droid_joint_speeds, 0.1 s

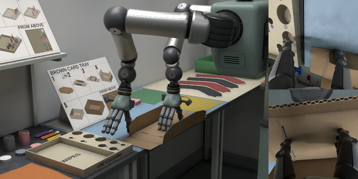R joints 96 6 -127 114 -53 -9 108, 366 -28 17, 1 1 -100, 8 100 1, 126, tips 0 -76 145, 23 74 147, 0 74 147, -23 74 147. L joints 100 24 -130 103 -69 -4 -108, 485 235 48, 1 28 -96, -7 -96 -28, 126, tips 0 76 145, 23 -73 149, 0 -74 147, -23 -73 149. Torso joints 765. Base. Camera -444 1613 646, 51 -82 -25, -85 -52 -1

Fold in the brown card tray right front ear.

[0.00, 0.00, 0.00, 0.00, 0.00, 0.00, 0.00, 0.07, 0.000, 0.000, 0.000, 0.000, 0.000, 0.000, 0.000, 0.006, -0.013, 0.000, 0.000, 0.000, 0.01, 0.04, 0.02, 0.21, -0.04, -0.07, 0.15, 0.00, 0.000, 0.000, 0.000, 0.000, 0.000, 0.000, 0.000, 0.000, 0.000, 0.000, 0.000, 0.000, 0.000, 0.000, 0.000, 0.00]
